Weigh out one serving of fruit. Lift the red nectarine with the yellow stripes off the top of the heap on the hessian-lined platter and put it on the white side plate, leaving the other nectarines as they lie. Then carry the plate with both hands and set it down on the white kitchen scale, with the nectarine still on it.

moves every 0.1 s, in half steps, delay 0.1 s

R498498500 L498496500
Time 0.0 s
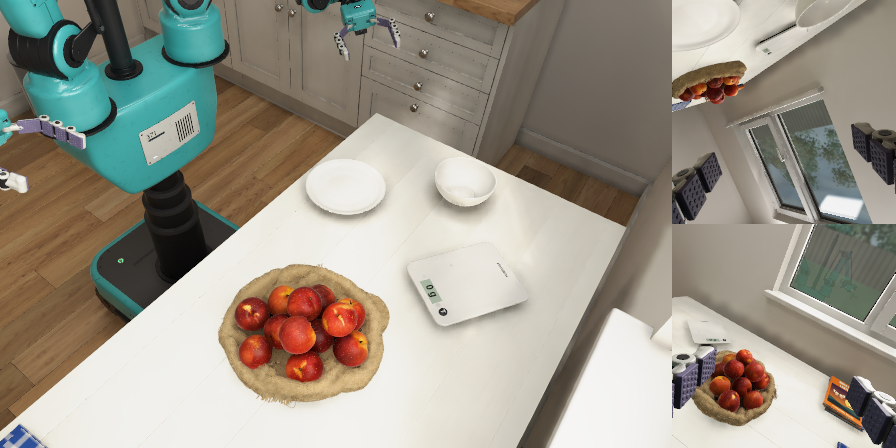C548 R401634399594517470473483405116e358553483 L526669548525518405596482522116e470578591

R498502500 L498500500
R498510500e500512498 L498510500e500514500
R496524500e500528500 L498524500e500528500
R496540500e500544502 L498538500e500544500
R496552500e500554496 L498550500e502554500
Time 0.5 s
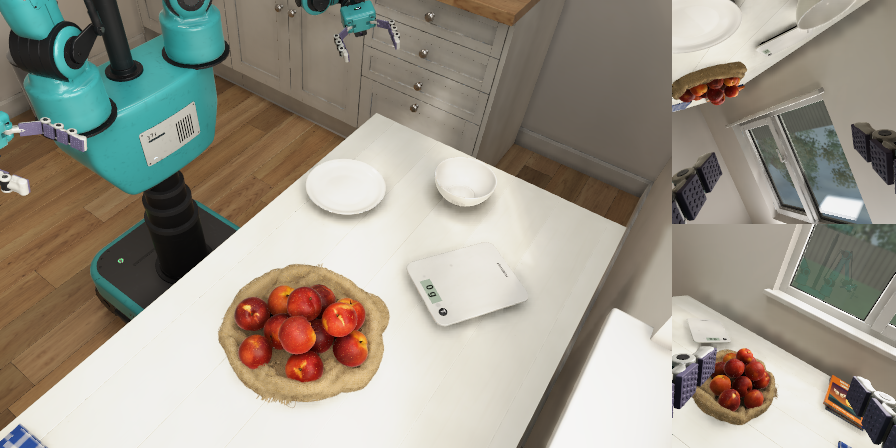C548 R401636399594517470473483405116e358554482 L526671548525518405596482522116e470580591

R498564500e496558482 L498562500e508564503
R498560500e496556486 L498560500e508564503
R498558500e497556490 L498558500e506562503
R498552500e500556498 L498552500e500556500
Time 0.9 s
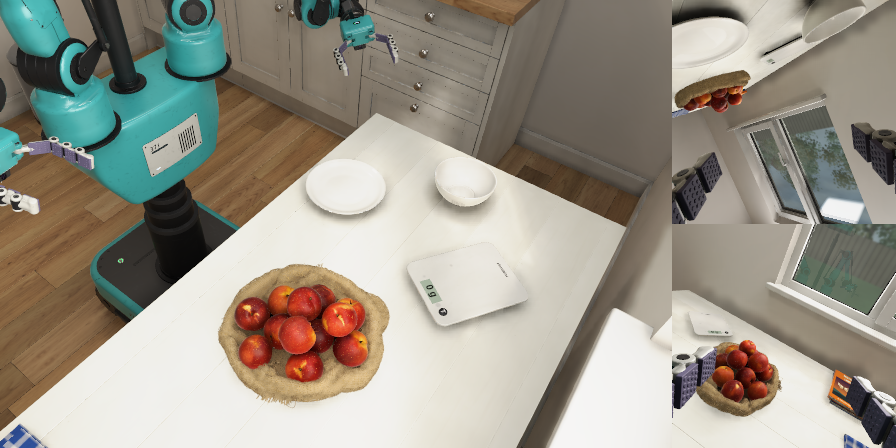C548 R401646399594517470473483405116e358564480 L526682548525518405596482522116e471590591

R496556500e499556494 L496554502e502558502
R498554500e500556496 L498554500e502556500
R498554500e500554496 L498552500e502556500
R498550500e500554502 L498550500e500554500
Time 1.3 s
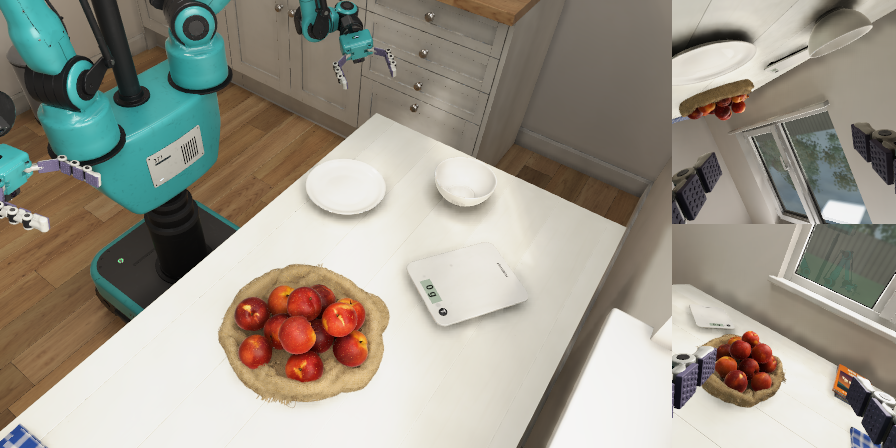C548 R401656399594517470473483405116e358573480 L526691548525518405596482522116e471600591

R498550500e500554502 L498548500e500554500
R496552500e500556502 L498550500e500556500
R498554500e500556500 L498552500e500556500
R498552500e500554498 L498552500e502556500
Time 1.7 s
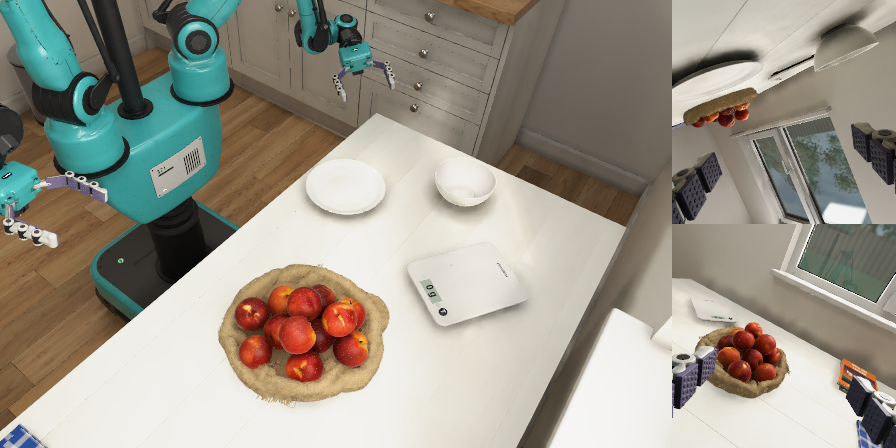C548 R401665399594517470473483405116e358583481 L526701548525518405596482522116e471609591

R498544500e503552506 L498546500e498550498
R498532500e504546516 L498532500e492538497
R496518502e504530514 L498516500
Re503514506
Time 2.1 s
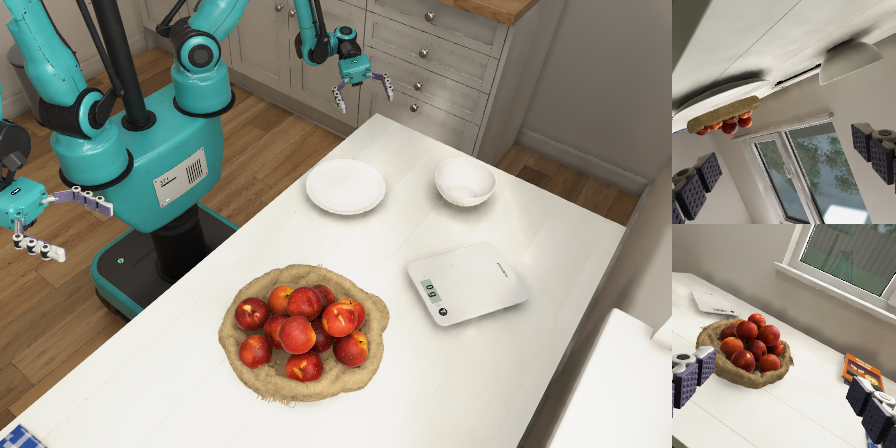C548 R401674399594517470473483405116e358592482 L526709548525518405596482522116e470618591

hold
hold
R515498488 L498498496505502491495
R531498476500500504497 L495498491510506483485
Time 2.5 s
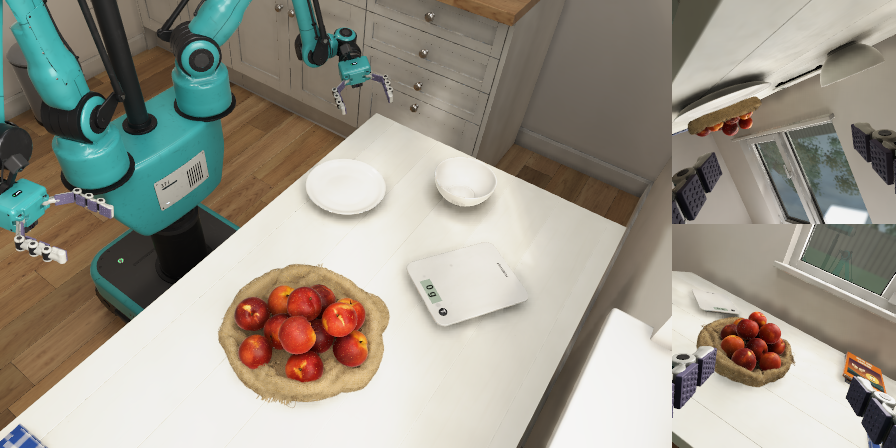C548 R401675399594517470473483405116e359594483 L526710548525518405596482522116e470619590

R554496463499498510500 L492496487515510474500
R572498459500496518492 L492496487518514468471
R586500460499496524500 L492496487520516463500
R592502463500494530495 L495496489522518461487
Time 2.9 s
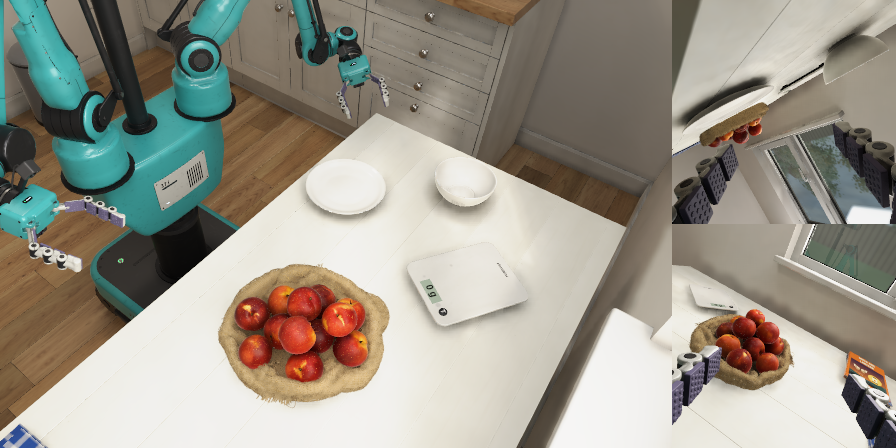C548 R409674394593522471475482405108e360593484 L526710547523522405594469516086e468617588

R597504466498494534500 L494498487521518459500
R597506472498494536495 L492496487521518459483
R600510480498494534500 L492496485520520461500
R601512486500492534494 L492496485520520461483
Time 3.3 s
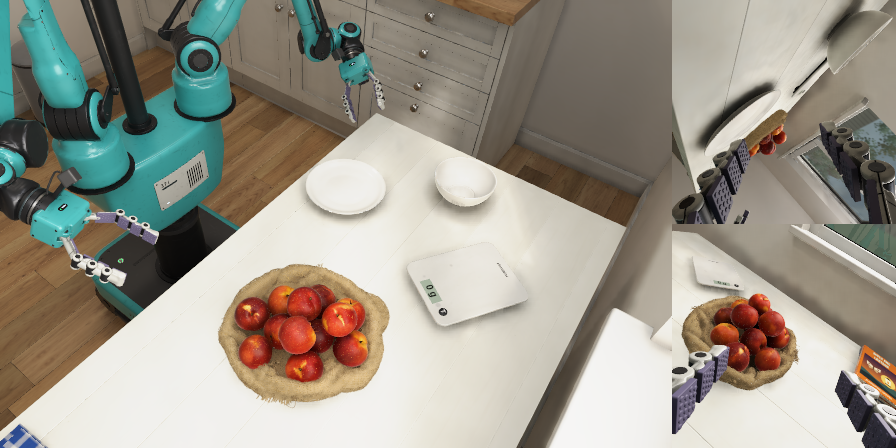C548 R425676388588539475483478404097e361593487 L525710544519529406584446501062e465613585

R602514490500492534500 L492496485518522462500
R604514492500490534495 L492496485518522462483
R602514498500490534500 L492494485518522462500
R603516500500490534497 L492494485518524462489
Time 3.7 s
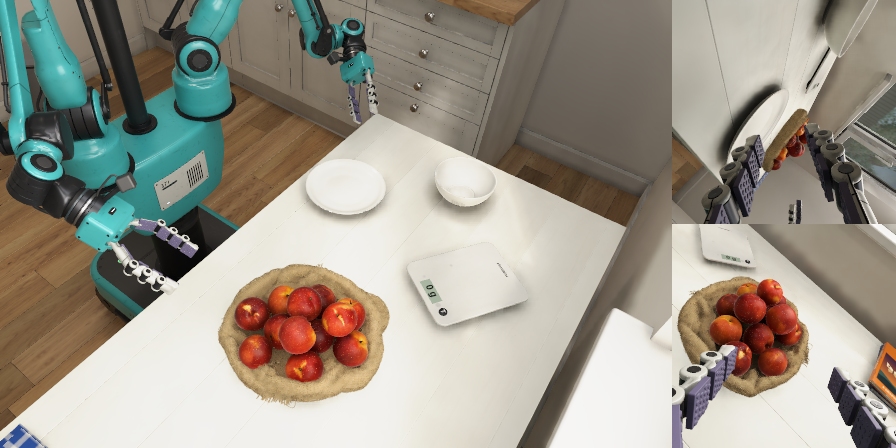C548 R443679386580557479492475403086e363593486 L524710542515536408569430484034e462610582

R601516502502490534500 L492494485518524462500
R603516502502488534500 L492496483518526464497
R603516504502488532500 L492496483516526464500
R601518504502486532500 L492496483516526464500
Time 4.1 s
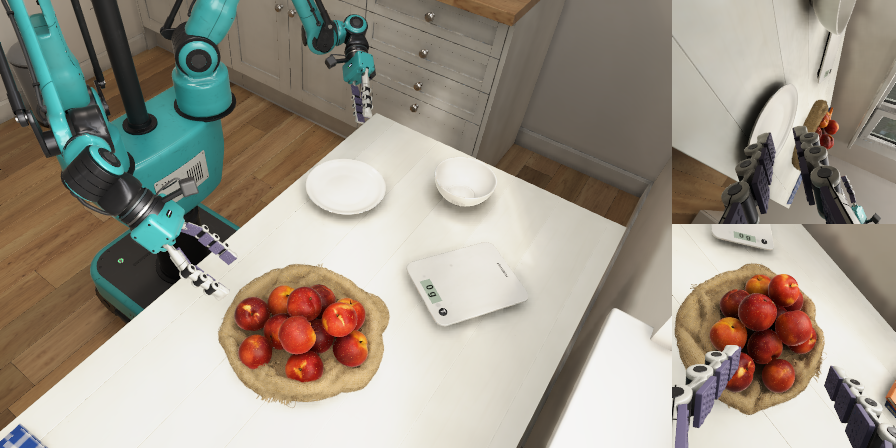C548 R461682386568572484504476403083e369594479 L523709539510543410548419467020e459607578

R601518502504486532500 L492494483514526462500
R599516500504486534500 L492494483514528464500
R598514496504486532500 L492494483514528464500
R594512497504488532500 L492494483514530466500
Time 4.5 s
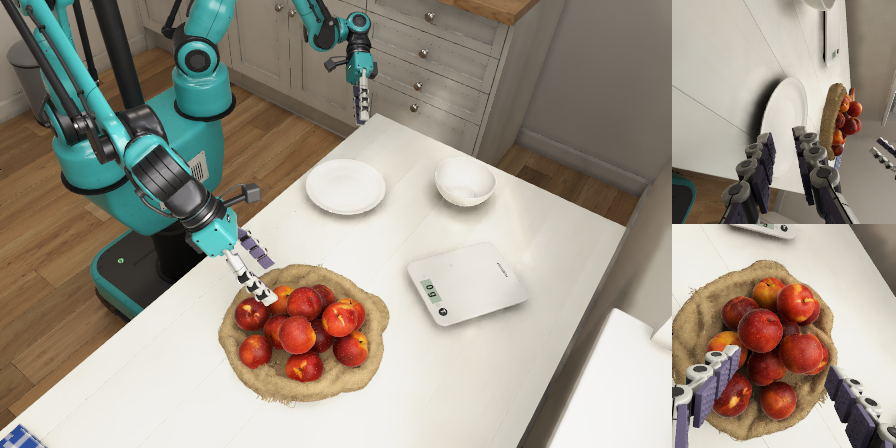C548 R479685387553584491516479404083e380598469 L522709536506549413524415454020e456605575

R586510494505488526500 L492494485512528466500
R574508493504492520500 L490494485511526471500
R557504491503494512500 L492496485507522477500
R543502491 L492494485506516483500
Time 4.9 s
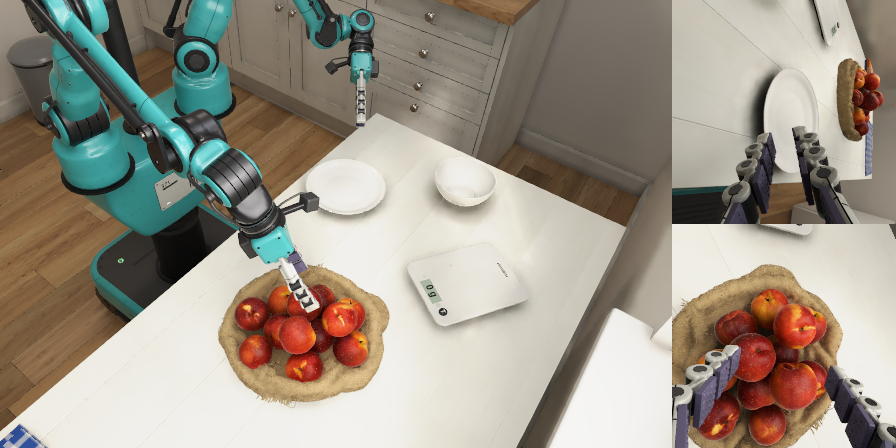C548 R494688386538592496526485405083e394606460 L521709533502555417498417445020e453603572

R526498495 L493494489503510490500
hold
L496496498
hold
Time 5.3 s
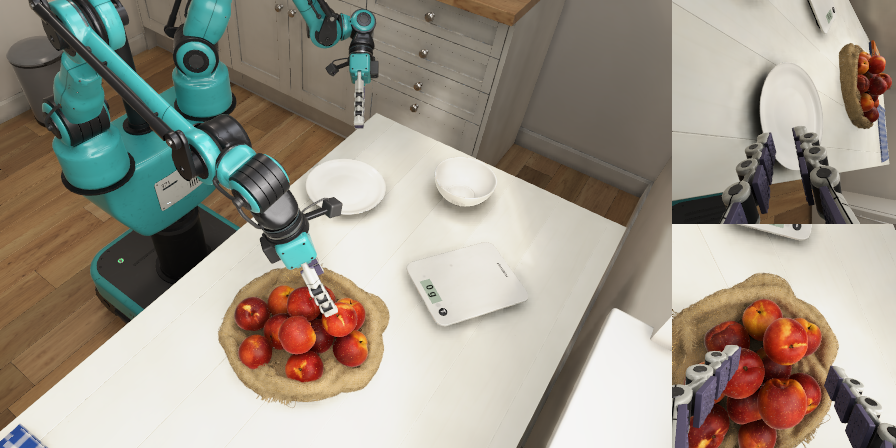C548 R500688385535593498528487405083e399610457 L520708531500557418488419443020e452602571

hold
R498498498
hold
L498496500
L498494500
hold
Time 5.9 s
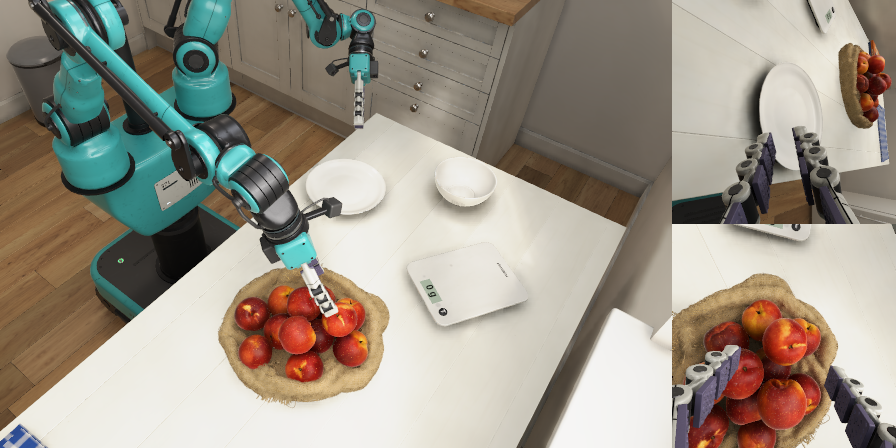C548 R500688385536593497528487405083e399610457 L520708531500557418488419443020e452602571

hold
hold
R504514500
R510534497
R520558496
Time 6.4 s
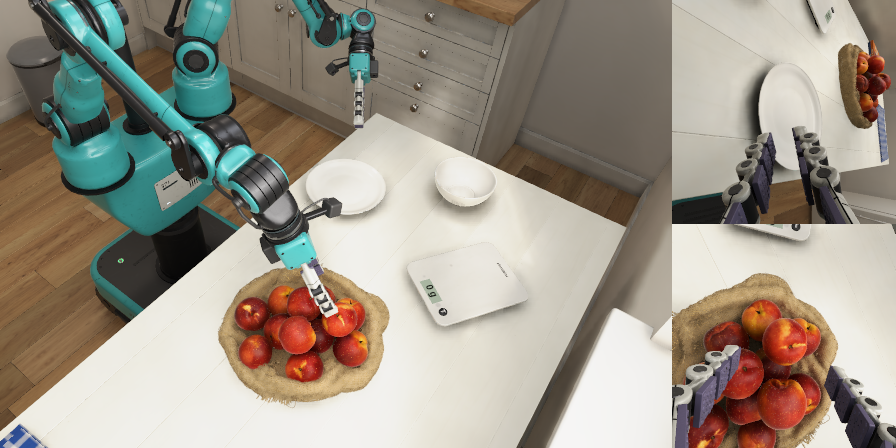C548 R501689385536593497528487405083e399610457 L520708531500557418488419443020e451602571

R526572495
R526576497
R524570497
R520554498
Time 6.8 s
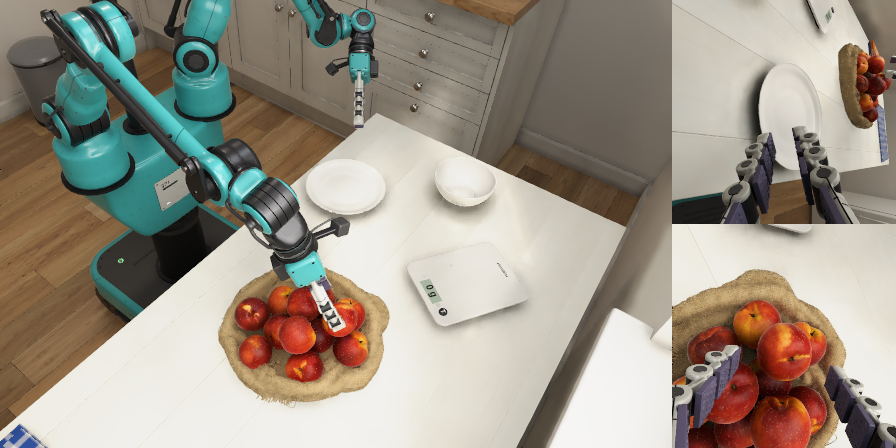C548 R505700384536593497528487405083e404614454 L520708531500557418488419443020e451602571

R514538498
R508520499
hold
hold
